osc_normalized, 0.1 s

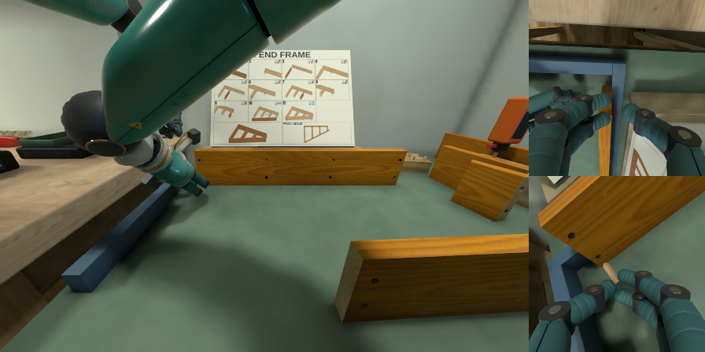R 577 167 36, 71 -7 -70, -43 -83 -35, 0, tips 0 -9 145, 12 9 147, -12 5 145. L 661 230 149, 6 -20 -98, 100 1 5, 12, tips 0 15 146, 12 -15 147, -12 -14 147. Base. Head 0 25. Camera 198 0 232, 91 0 -42, 0 -100 0

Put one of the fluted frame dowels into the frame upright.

[0.022, 0.013, -0.005, -0.007, -0.001, -0.037, 1.00, 0.000, 0.000, 0.000, 0.000, 0.000, 0.000, 0.000, 0.000, 0.000, 0.000, 0.000, 0.000, 0.000, 0.000, 0.000, 0.79, 0.000, 0.000, 0.000, 0.000, 0.000, 0.000, 0.000, 0.000, 0.000, 0.000, 0.000, 0.000, 0.000, 0.000]
